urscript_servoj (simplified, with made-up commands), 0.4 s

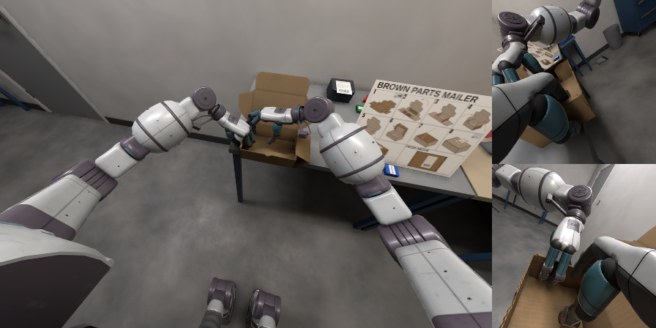R joints 65 25 -42 98 77 -61 -32, 696 72 856, 1 35 -94, 26 90 34, 76, tips 21 2 153, 28 83 153, 6 114 155. L joints 60 42 -38 100 91 -74 -58, 648 138 806, 0 -17 -99, 1 99 -17, 3, tips 22 -48 151, 30 -72 154, 5 -72 153. Torso joints 439. Base. Camera 202 16 1380, 53 13 -84, 23 -97 0
right: servoj([1.1298, 0.4417, -0.7376, 1.7095, 1.3472, -1.0709, -0.5603])
right: rq_move(93)
right: set_thumb([0.021, 0.002, 0.153])
right: set_index([0.028, 0.083, 0.153])
right: set_middle([0.006, 0.114, 0.155])
left: servoj([1.0498, 0.7405, -0.6691, 1.7432, 1.5900, -1.2848, -1.0099])
left: rq_move(248)
left: set_thumb([0.022, -0.048, 0.151])
left: set_index([0.030, -0.072, 0.154])
left: set_middle([0.005, -0.072, 0.153])
set_torso([0.439])
set_base([0.000, 0.000, 0.0000])

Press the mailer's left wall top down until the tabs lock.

right: servoj([1.1436, 0.4455, -0.7543, 1.7056, 1.3473, -1.0687, -0.5493])
right: rq_move(61)
right: set_index([0.030, 0.113, 0.155])
right: set_middle([0.006, 0.113, 0.155])
left: servoj([1.0435, 0.7363, -0.6738, 1.7331, 1.5879, -1.2820, -1.0177])
left: rq_move(255)
left: set_thumb([0.026, -0.065, 0.145])
left: set_index([0.030, -0.058, 0.149])
left: set_middle([0.006, -0.064, 0.149])
set_base([0.000, 0.000, -0.0001])
